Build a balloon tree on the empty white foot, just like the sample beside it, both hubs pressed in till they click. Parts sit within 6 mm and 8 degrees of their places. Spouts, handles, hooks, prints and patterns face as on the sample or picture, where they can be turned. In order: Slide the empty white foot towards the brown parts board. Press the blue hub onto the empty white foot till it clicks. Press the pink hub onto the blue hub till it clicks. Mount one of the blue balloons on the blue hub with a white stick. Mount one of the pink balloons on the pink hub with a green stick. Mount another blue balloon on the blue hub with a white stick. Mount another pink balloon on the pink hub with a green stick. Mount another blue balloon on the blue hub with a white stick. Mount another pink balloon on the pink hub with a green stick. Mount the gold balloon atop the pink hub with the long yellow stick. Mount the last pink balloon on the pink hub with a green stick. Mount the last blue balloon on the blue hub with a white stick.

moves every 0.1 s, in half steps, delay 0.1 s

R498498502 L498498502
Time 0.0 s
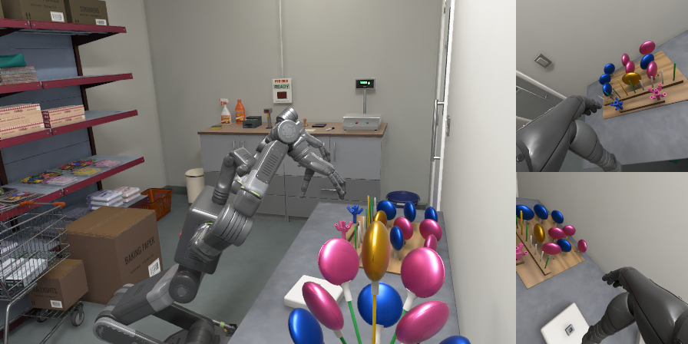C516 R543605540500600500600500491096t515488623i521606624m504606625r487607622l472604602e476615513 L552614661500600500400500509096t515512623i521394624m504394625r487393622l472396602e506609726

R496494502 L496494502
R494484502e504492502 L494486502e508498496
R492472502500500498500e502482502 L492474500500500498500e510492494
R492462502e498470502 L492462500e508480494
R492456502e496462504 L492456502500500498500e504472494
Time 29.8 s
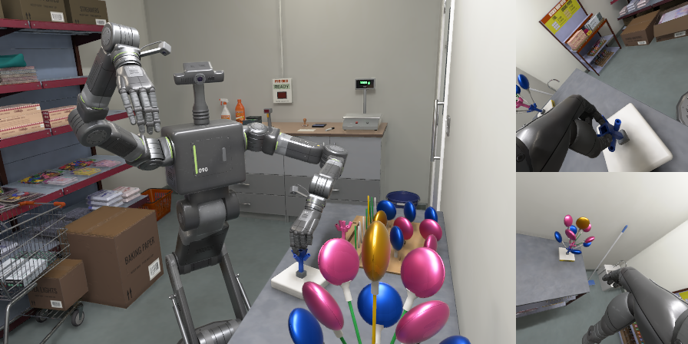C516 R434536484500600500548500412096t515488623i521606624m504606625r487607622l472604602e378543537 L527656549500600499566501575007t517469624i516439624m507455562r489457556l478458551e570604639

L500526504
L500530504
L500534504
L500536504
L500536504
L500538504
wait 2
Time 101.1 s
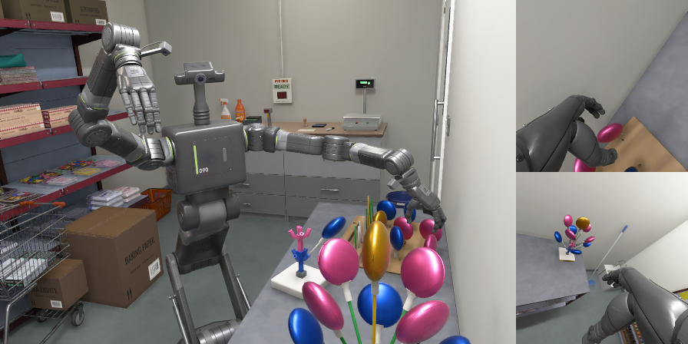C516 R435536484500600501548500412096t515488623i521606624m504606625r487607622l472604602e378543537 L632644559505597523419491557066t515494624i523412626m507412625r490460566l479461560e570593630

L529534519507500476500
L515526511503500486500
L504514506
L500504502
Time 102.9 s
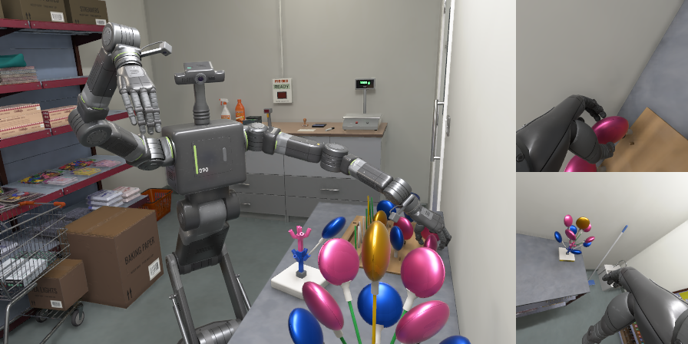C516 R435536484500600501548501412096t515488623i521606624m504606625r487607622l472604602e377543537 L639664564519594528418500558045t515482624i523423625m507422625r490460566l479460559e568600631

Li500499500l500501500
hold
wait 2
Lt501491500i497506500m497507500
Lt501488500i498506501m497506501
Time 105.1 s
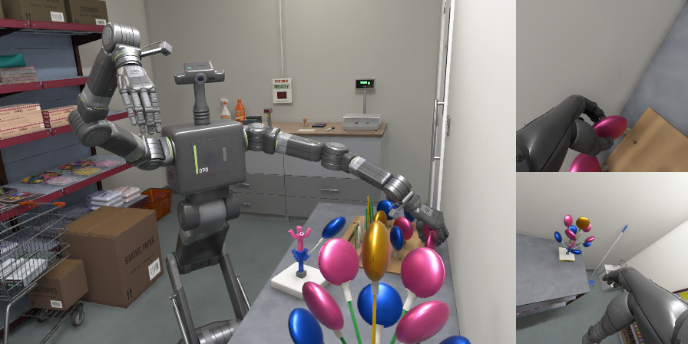C516 R435536484500600501548501412096t515488623i521606624m504606625r487607622l472604602e377542537 L638657565520594528418500558028t516474626i521431626m504432626r490460566l479461560e570597634

L443412521500502500500
L427418528e521464565
L415424530e517466561
L409436532e513470551
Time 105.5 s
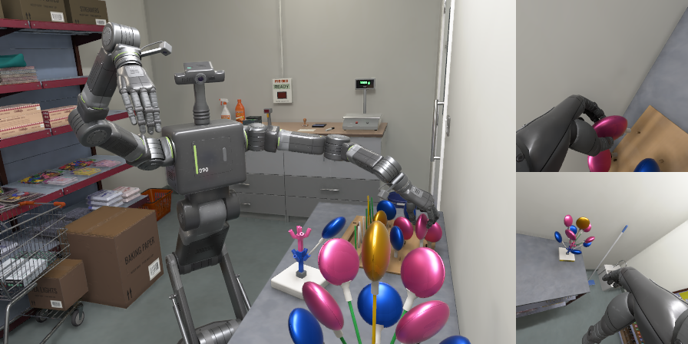C516 R435536484500600501548501412096t515488623i521606624m504606625r487607622l472604602e377543537 L627641568520594527419501558028t516474626i521431626m504432626r490460566l479461560e574590647

L405442533e508478546
L401448533502502500500
L398454535
L396460537
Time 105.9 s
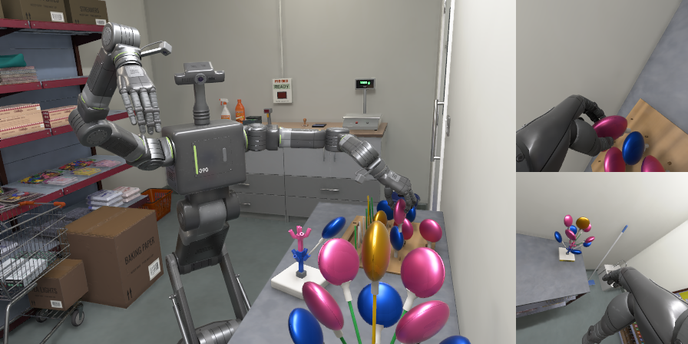C516 R435536484500600501548501412096t515488623i521606624m504606625r487607622l472604602e378543537 L609631574521594527419501559028t516474626i521431626m504432626r490460566l479461560e576587656

L396466537
L398474535
L403484533502500502500
L417498528
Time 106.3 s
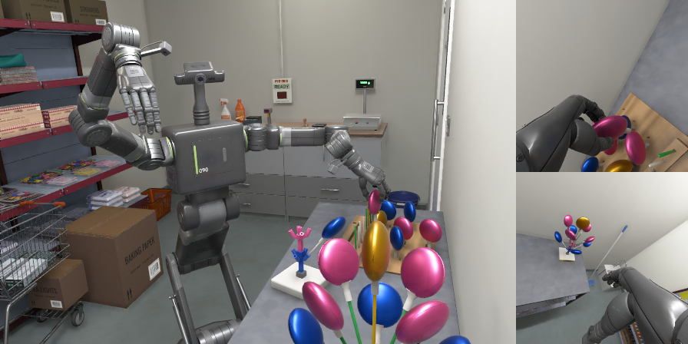C516 R435536484500600501548501412096t515488623i521606624m504606625r487607622l472604602e378543537 L590625581521594527420501559028t516474626i521431626m504432626r490460566l479461560e576586660

L433510523
L459520514
L480522507
hold
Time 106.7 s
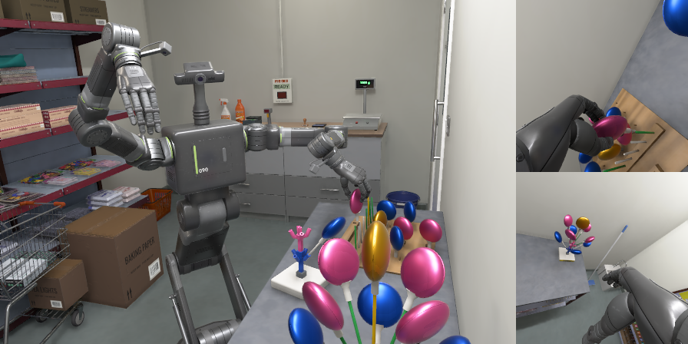C516 R435536484500600501548501412096t515488623i521606624m504606625r487607622l472604602e378543537 L579627585521594528420501559028t516474626i521431626m504432626r490460566l479461560e576587661

L498506500
hold
hold
hold
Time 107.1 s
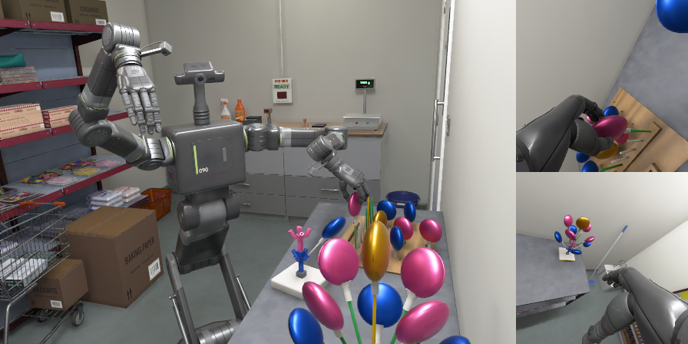C516 R435536484500600501548501412096t515488623i521606624m504606625r487607622l472604602e378543537 L578628585521594528420500559028t516474626i521431626m504432626r490460566l479461560e576587660

L498502502
L498506502
L498508502
L498506502
L498506502
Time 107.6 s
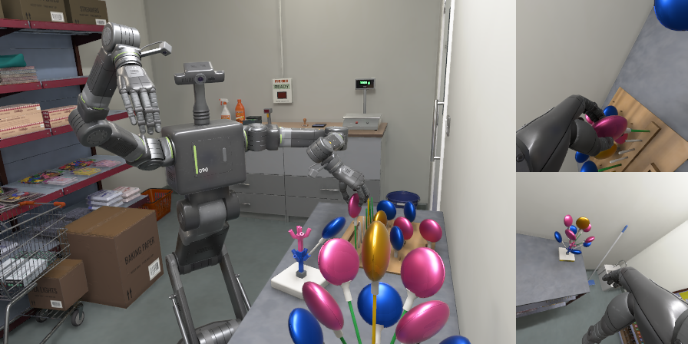C516 R435536484500600501548501412096t515488623i521606624m504606625r487607622l472604602e378543537 L578630585521594528420500559028t516474626i521431626m504432626r490460566l479461560e576588661

L498508500
L500506496498500502500
L498504492496500506500
L498506494
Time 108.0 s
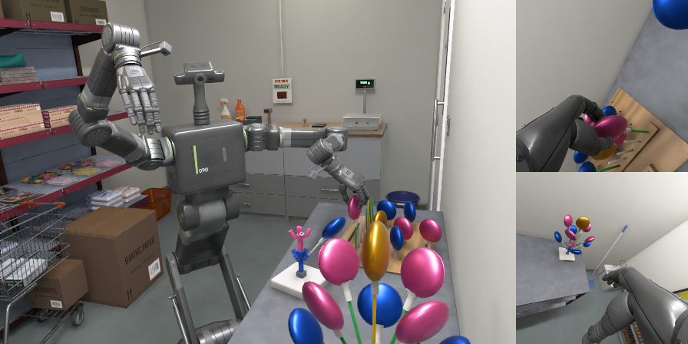C516 R435536484500600501548500412096t515488623i521606624m504606625r487607622l472604602e378543537 L578631584519594527420499559028t516474626i521431626m504432625r490460566l479461560e576588660

L498510498
L496516496506500496500e499502482
L494520494512500491500e499504470
L494520494e499504474
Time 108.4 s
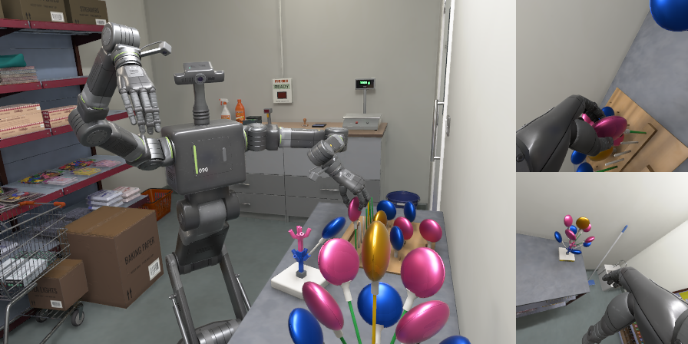C516 R435536484500600500548500412096t515488623i521606624m504606625r487607622l472604602e378542537 L578633583521593530420499559027t516474626i521431626m504432625r490460566l479461560e576589657

L498520500
L500516504
hold
hold
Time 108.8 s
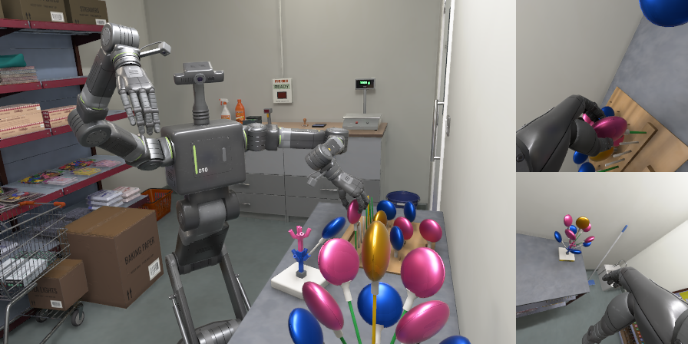C516 R434536484500600501548500412096t515488623i521606624m504606625r487607622l472604602e378543537 L577635582522592531419499559029t515476626i521431626m504431625r490460566l479461560e575589656

hold
hold
L500494504t500495497i499501499m501500500
L500476502502502502500t499497497
L498444496504504502500t499497497m500501500
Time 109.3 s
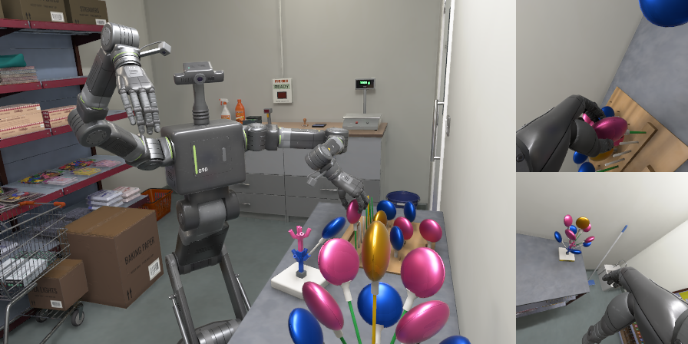C516 R435537484500600501548500412096t515488623i521606624m504606625r487607622l472604602e378543537 L577634582522592532420499559033t515478626i521430626m504430626r490460566l479461560e575589656

L489418487506510504500t500491496i499504499m500504499
L474404465514522509500t501485496i500506499m499505499
L459404446521532515500t502480496i500508499m500507498e493454432
L448410428523538517500e486444415
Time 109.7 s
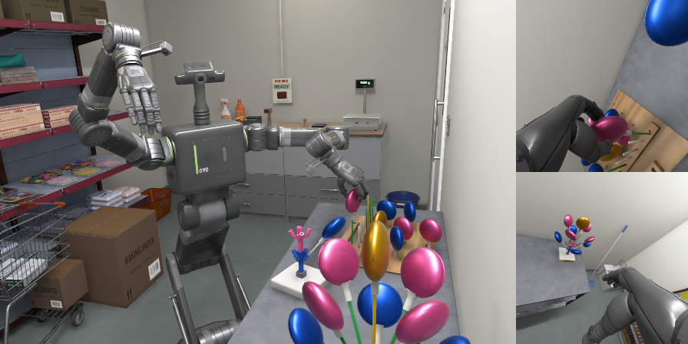C516 R435536484500600501548500412096t515488623i521606624m504606625r487607622l472604602e378542537 L575619578521591535426491567033t514477623i521429625m504429626r490460566l479461560e575583648

Re500498500 L442420423521536517500i500503500m501503499e478428413
L438432419519534515500i501506499m501505498e470426415
L436434417515532513500i501509498m501509497e460422414
L434440413513532513500i500511498e452436410
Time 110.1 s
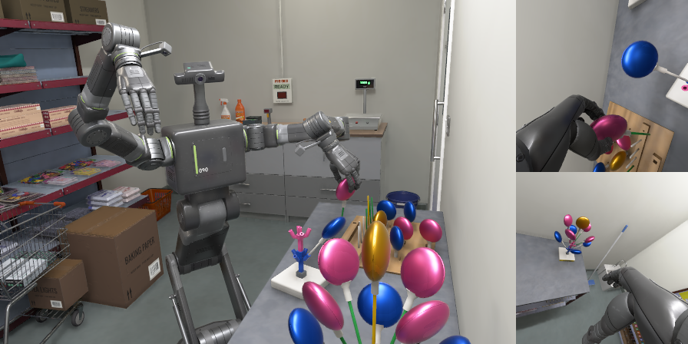C516 R435537483500600501548501412096t515488623i521606624m504606625r487607622l472604602e377542537 L564605563520588543446473580032t515474624i522427626m504427626r490460566l479461560e569568631

L434444413511532513500
L432450411511534513500
L430454409511534512500
L430458409511536512500
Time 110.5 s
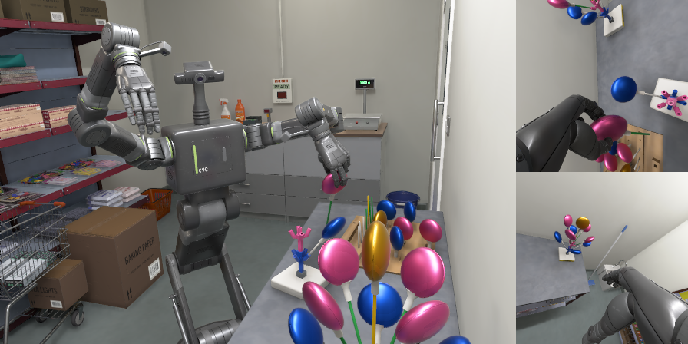C516 R435536484500600501548500412096t515488623i521606624m504606625r487607622l472604602e377542537 L552595548522586546464464586032t515475624i522428626m505427626r490460566l479461560e561562618

L430460409509534512500
L430466413504528510500
L430472417502518506500
L436484429
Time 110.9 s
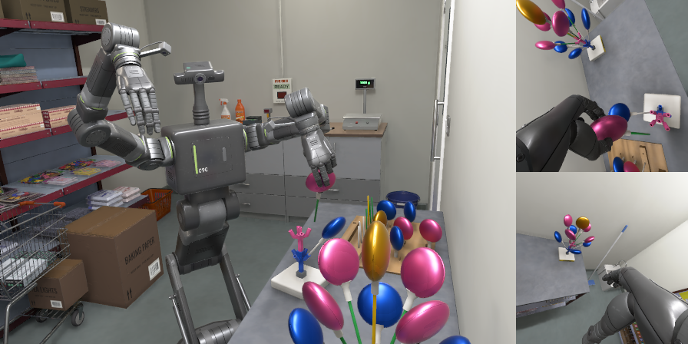C516 R434537483500600501548501412096t515488623i521606624m504606625r487607622l472604602e377542537 L537587527526585546489456589032t515475624i522428626m505427626r490460566l479461560e540557597

L447494444
L469510471
L488516495
L500516508
